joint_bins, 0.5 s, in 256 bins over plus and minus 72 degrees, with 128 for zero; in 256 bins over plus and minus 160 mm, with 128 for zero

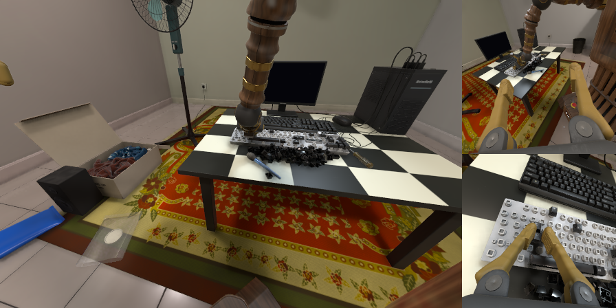R joints 101 6 -6 81 -129 -36 -16, 582 -431 448, 57 -58 -58, -71 -71 0, 12. L joints 115 33 29 86 38 -72 56, 453 104 691, -20 -97 -12, -98 19 12, 100. Torso joints 33. Camera 139 -48 701, 72 -46 -53, -54 -84 0

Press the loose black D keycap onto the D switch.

128 128 128 128 128 128 128 20 128 128 128 128 128 128 128 255 128
